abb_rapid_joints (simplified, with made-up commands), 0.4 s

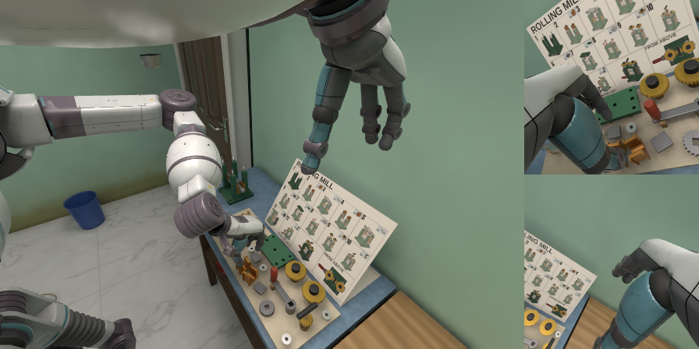R joints 12 120 20 118 -79 59 -140, 579 -381 564, 0 0 -100, 100 0 0, 119, tips 21 -14 152, 30 130 154, 6 130 155. L joints 98 9 -106 115 45 -97 122, 524 -166 137, 1 0 -100, -98 -21 -1, 32, tips 22 -22 153, 21 -94 155, 8 -54 93. Torso joints 533. Camera 311 -566 721, 46 70 -56, 83 -55 -1
T_ROB_R: MoveAbsJ [11.9,119.7,19.7,117.8,-79.4,59.1,-140.0], v10, fine, tool0;
T_ROB_R: g_MoveTo 119.0;
T_ROB_R: Set_thumb [21.3,-13.6,151.9];
T_ROB_R: Set_index [30.0,129.6,153.6];
T_ROB_R: Set_middle [5.7,130.2,154.5];
T_ROB_L: MoveAbsJ [98.0,8.7,-105.8,114.6,44.7,-97.2,121.8], v10, fine, tool0;
T_ROB_L: g_MoveTo 31.6;
T_ROB_L: Set_thumb [21.5,-22.1,153.2];
T_ROB_L: Set_index [21.4,-93.8,154.6];
T_ROB_L: Set_middle [8.4,-54.3,93.1];
Set_torso [533.4];

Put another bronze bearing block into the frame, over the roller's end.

T_ROB_R: MoveAbsJ [11.9,119.7,19.7,117.8,-79.4,59.2,-140.0], v10, fine, tool0;
T_ROB_L: MoveAbsJ [94.7,7.8,-108.9,111.9,41.1,-95.5,123.4], v150, fine, tool0;
T_ROB_L: g_MoveTo 32.2;
T_ROB_L: Set_thumb [21.4,-21.3,153.4];
T_ROB_L: Set_index [21.8,-93.7,154.8];
T_ROB_L: Set_middle [8.3,-54.3,93.3];
